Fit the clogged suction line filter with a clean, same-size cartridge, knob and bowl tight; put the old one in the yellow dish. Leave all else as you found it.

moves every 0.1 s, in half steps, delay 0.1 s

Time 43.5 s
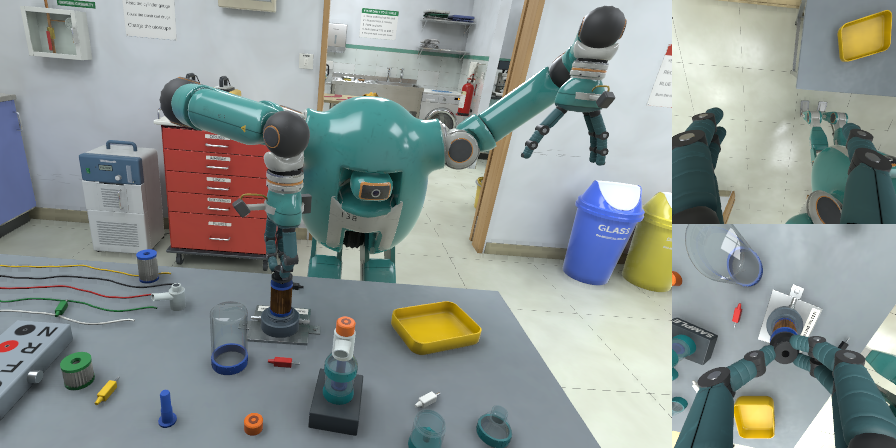C524 R484592412500600499445501583015t500483644i512514645m488517646e427534460 L619543461500600500400500495126t500575645i512426647m488426647e644503529

hold
hold
R500480502
R495460507500504500500
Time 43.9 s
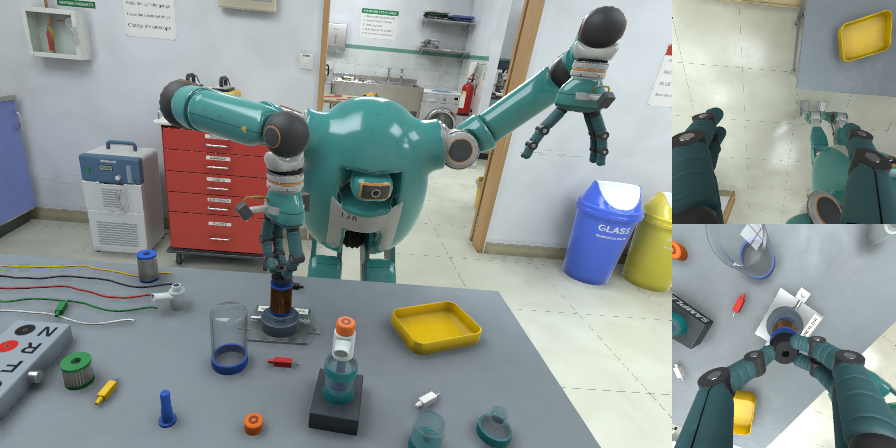C524 R484592412500600499441501581015t500483644i512514645m488517646e427533460 L619543461500600500400500495126t500575645i512426647m488426647e644503529

R474464534500510500500e471476528
R451486565500518500500e441484549
R435518582500532500500e422496566
R432550588502544500500e421510570
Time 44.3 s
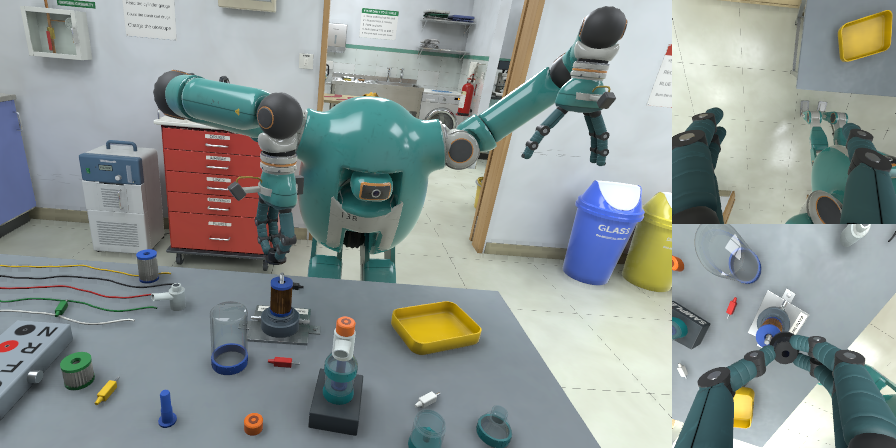C524 R477587421500600499449501586015t500483644i512514645m488517646e415530470 L619543461500600500400500495126t500575645i512426647m488426647e644503529

R445584572502550498500e440518557
R461606552500548500500t500537477i500471485
R477612531502536500500
R489602514502524500500
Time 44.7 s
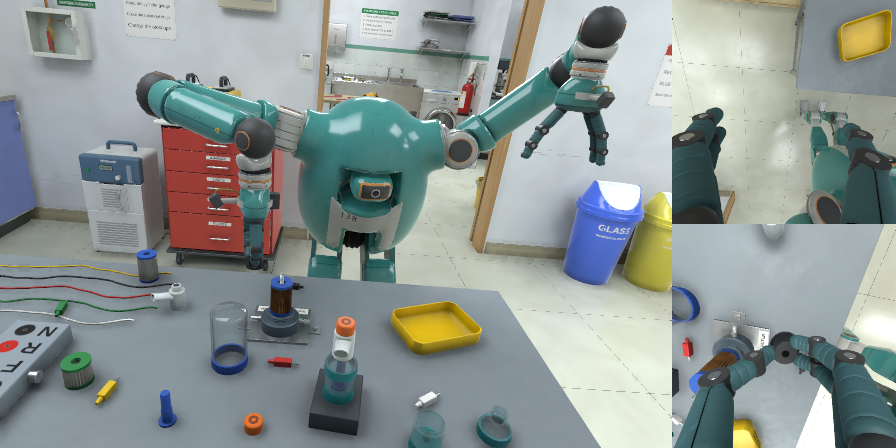C524 R466606436500600499482501598015t500483644i512514645m488517646e406536478 L619543462500600500400500495126t500575645i512426647m488426647e644503529

R497574506500512500500
R500540502t500529484i500478489m500475488
R500516500t500511496i500492497m500491497
Rt500499500i500501500m500501500
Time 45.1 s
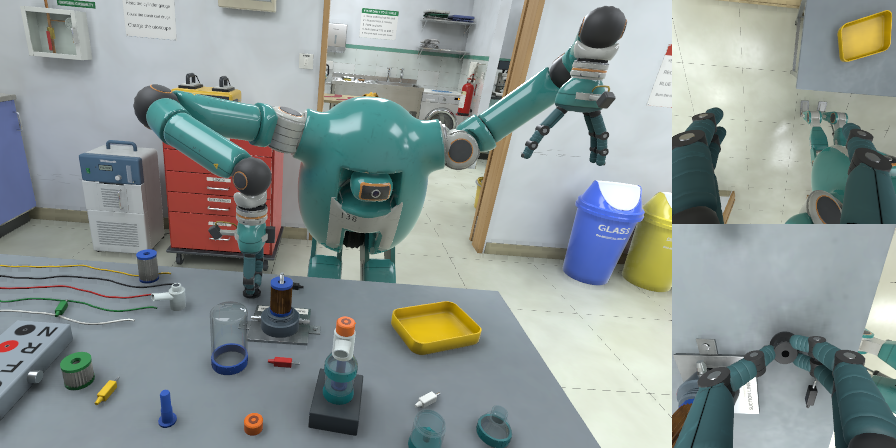C524 R465620437500600499490501599016t500483644i512514645m488517646e406540477 L619543461500600500400500495126t500575645i512426647m488426647e644503529

Rt500498500i500502500m500502500
Rt500498500i500503500m500503500
Rt500497500i500503500m500503500
Rt500492500i500510500m500507500
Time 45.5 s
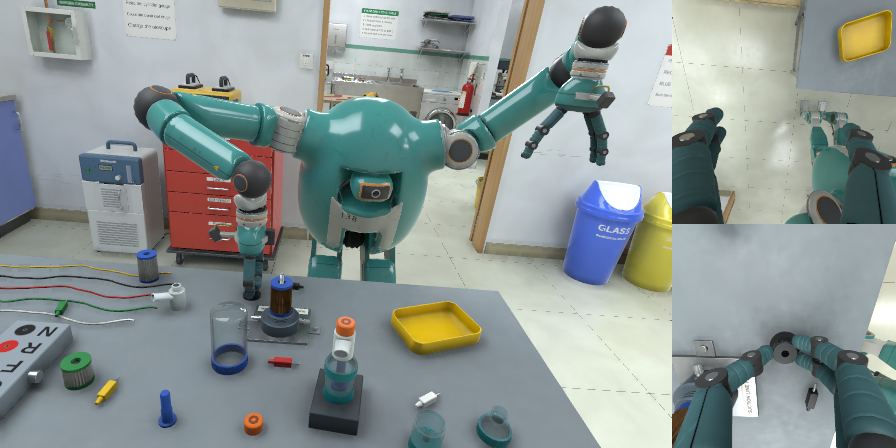C524 R465620437500600499490501599022t500480645i512518646m488520646e406540477 L619543461500600500400500495126t500575645i512426647m488426647e644503529

Rt500493501i500509501
hold
R500498500t500496501i500505501m500505501
R500480500t500490500i500510500m500510500
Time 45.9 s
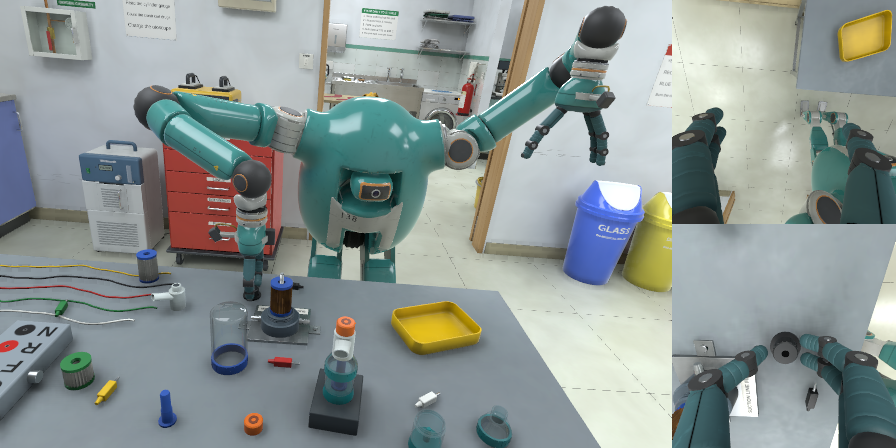C524 R465620437500600499490501599037t500472645i512526646m488527646e406540477 L619543461500600500400500495126t500575645i512426647m488426647e644503529

R500456498500502500500i500509500m500509500
R505424493m500506500
R511400486500504500500e510464502
R523394469500506500500e522460488
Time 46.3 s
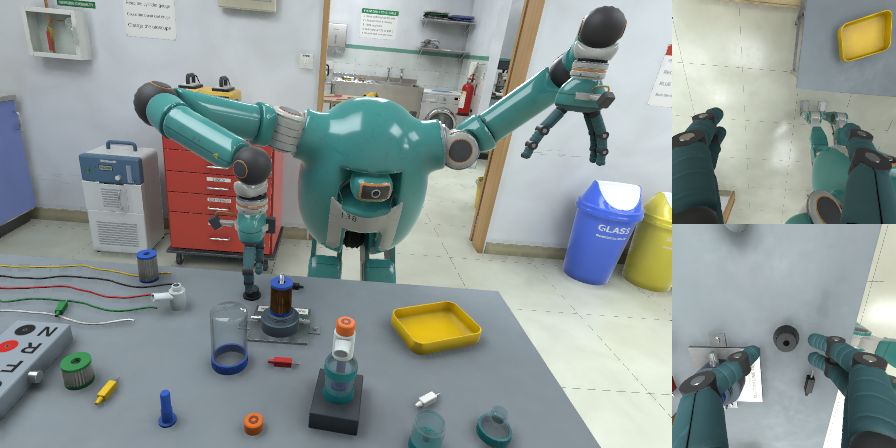C524 R466608436500600499491501600055t500463645i512535646m488535646e406535478 L619543461500600500400500495126t500575645i512426647m488426647e644503529

R536404453500506500500e540468466
R552430434502506500500e558478447
R562458419502506500500
R560498421500504500500
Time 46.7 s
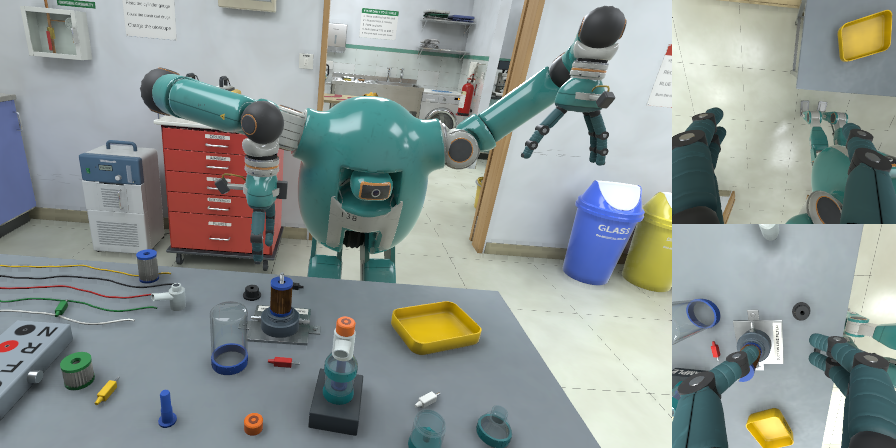C524 R475589424500600500496500600055t500463645i512536646m488536647e418530468 L619543462500600500400500495126t500575645i512426647m488426647e644503529

R552530432498504500500
R531552459
R511558484
R500552498
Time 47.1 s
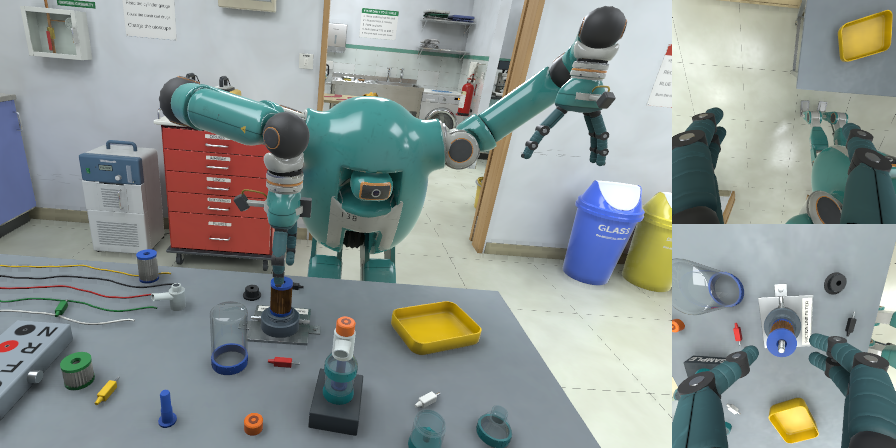C524 R484596412500600500498500600056t500463645i512536646m488536647e427535460 L619543461500600500400500495126t500575645i512426647m488426647e644503529

R500542502e498510500
R500524502
hold
hold
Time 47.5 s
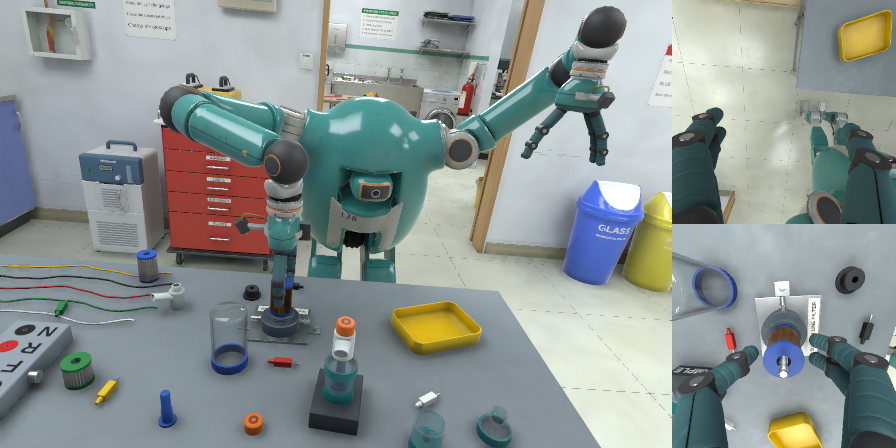C524 R484603412500600499498501600056t500463645i512536646m488536647e427536459 L619543461500600500400500495126t500575645i512426647m488426647e644503529

hold
Rt500504500i500496500m500496500
Rt500512500i500488500m500488500
Rt500512500i500488500m500488500
Rt500512500i500488500m500488500
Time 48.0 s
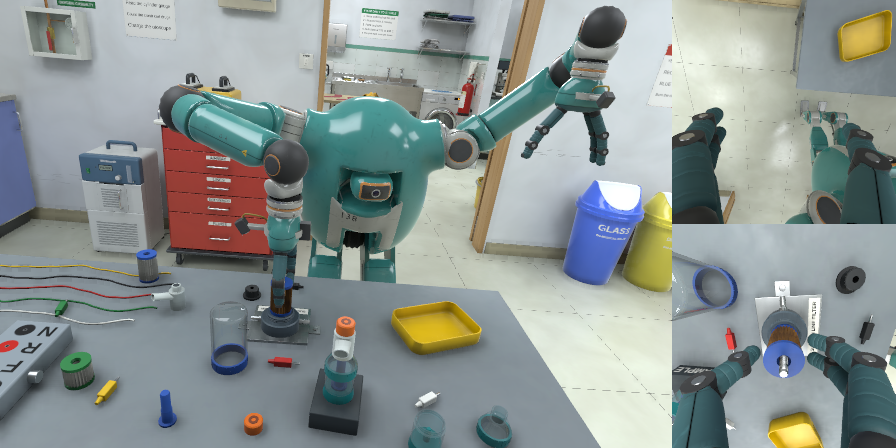C524 R484603412500600499498501600042t500470645i512529647m488529647e427536459 L619543461500600500400500495126t500575645i512426647m488426647e644503529

Rt500503499i500498499m500498499
Rt500517494i500489496m500489496
Rt500532484i500477490m500477490
R500500500t500541476i500469486m500469486
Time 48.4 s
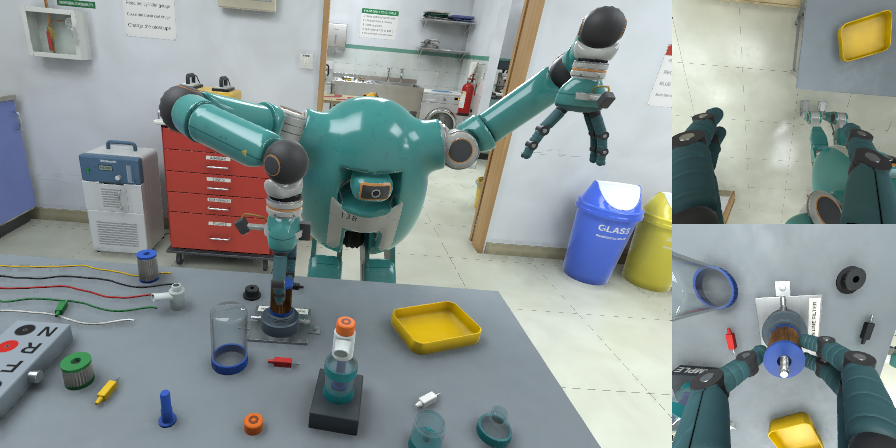C524 R484603412500600499498501600031t500475645i512523646m488523646e427537459 L619543461500600500400500495126t500575645i512426647m488426647e644503529

R500496500
R500478502t500540477i500468486m500468486
R500456500
R500434500
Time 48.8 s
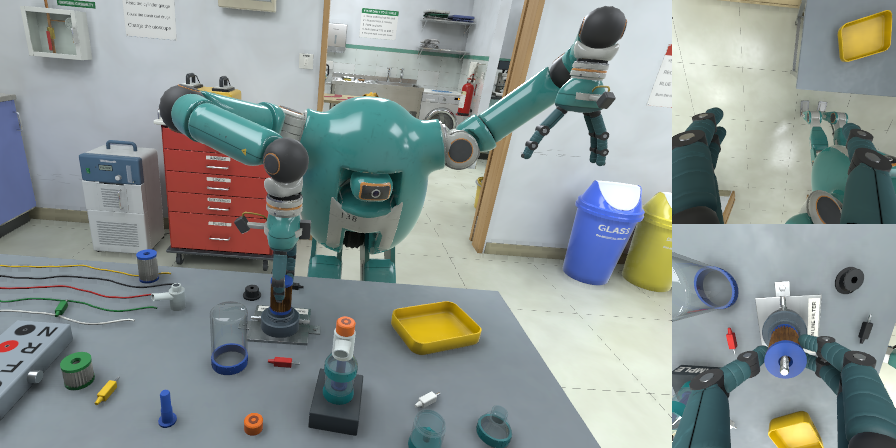C524 R484600412500600500498500600030t500476644i512523646m488523646e427535460 L619543461500600500400500495126t500575645i512426647m488426647e644503529

R502422500
R502412500
R502410500e507464509
R508422501e513466504
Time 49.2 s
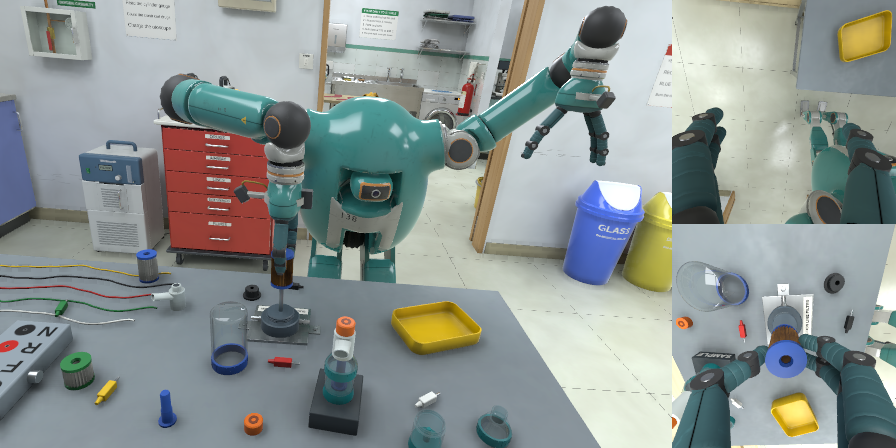C524 R484584412500600500498500600030t500476644i512524646m488524646e427529461 L619543461500600500400500495126t500575645i512426647m488426647e644503529

R518444501e519478497
R550490502502504502500e538492482
R585532502502510500500e558502469
R609544504502516500500
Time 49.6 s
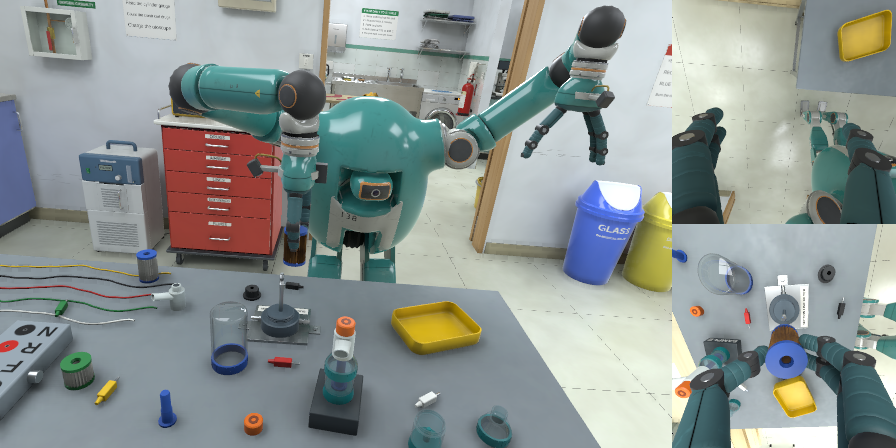C524 R495580412500600499501501600030t500477644i512524646m488524646e436526458 L619543461500600500400500495126t500575645i512426647m488426647e644503529

R617542506500522500500
R621538506498524500500
R619542506500526500500e596514474
R619542506500526500500e603516479
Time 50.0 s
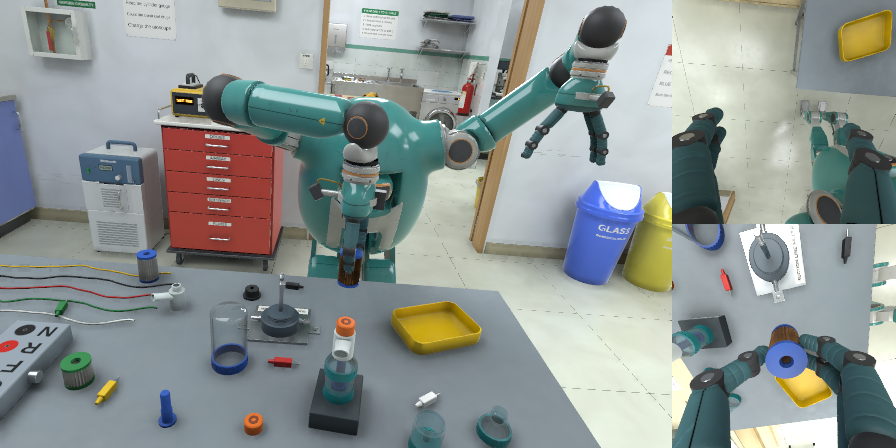C524 R520589414499600500519500598030t500477644i512524646m488524646e456530451 L619543462500600500400500495126t500575645i512426647m488426647e644503529

R619542506500524500500e608520486
R617542506500522498500t500538478i500466485m500467485e609522494
R609538504498518498500
R586530504498514500500
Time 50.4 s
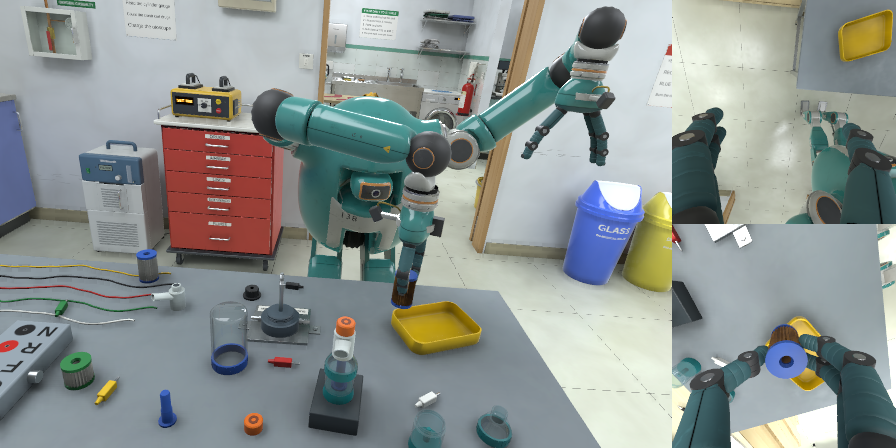C524 R545597415499600500535500594030t500477644i512524646m488524646e479535449 L619543461500600500400500495126t500575645i512426647m488426647e644503529

R558522504498508500500
R528510501
R508502499
R500500500500500498500
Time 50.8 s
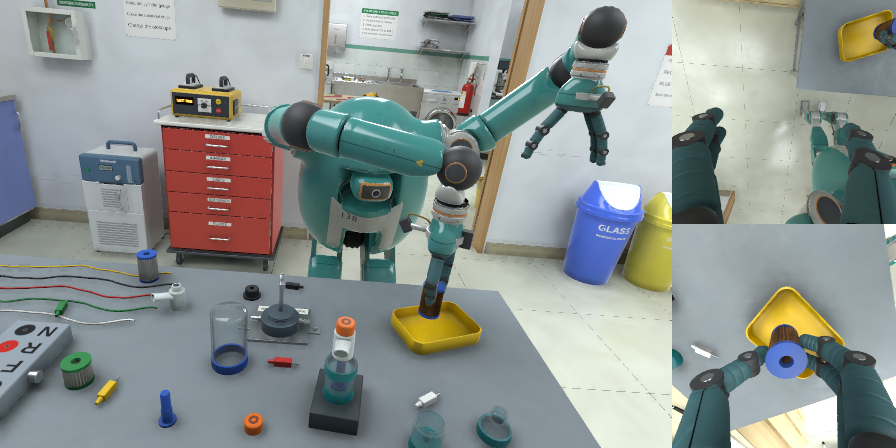C524 R553600415499600499538501592030t500477644i512524646m488524646e488538450 L619543461500600500400500495126t500575645i512426647m488426647e644503529

hold
R500502500
R500514500
R500532500
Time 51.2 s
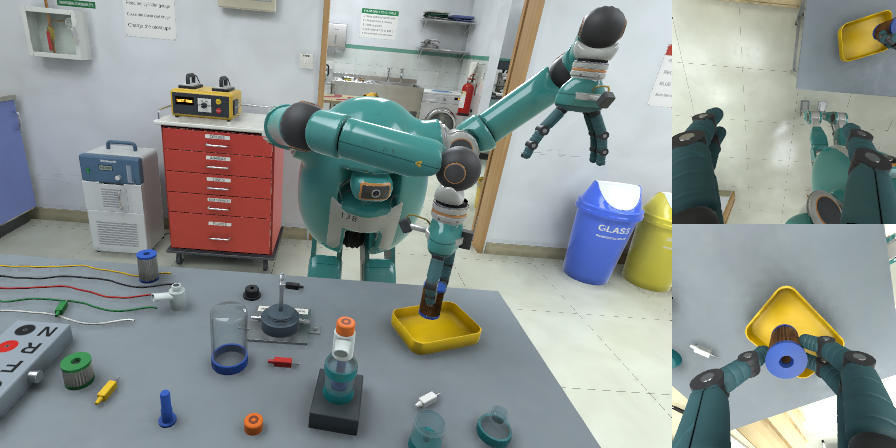C524 R554602415500600500538500592030t500477644i512524646m488524646e487538450 L619543461500600500400500495126t500575645i512426647m488426647e644503529

R498546500
R500550500
R500540500e502514498
R500526500t500530486i500474490m500474490
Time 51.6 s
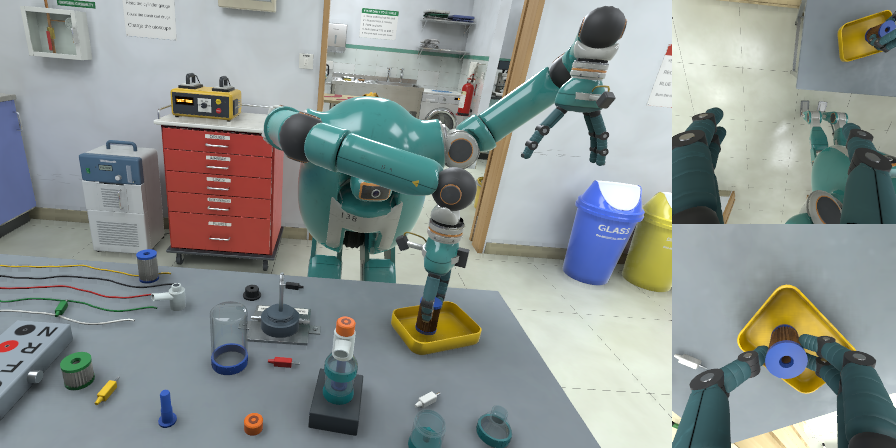C524 R553611415500600500538500592030t500477644i512524646m488524646e487543449 L619543461500600500400500495126t500575645i512426647m488426647e644503529

R500512500t500511497i500491498m500491498
Rt500499500i500501500m500501500
Rt500498500i500502500m500502500
Rt500498500i500503500m500503500
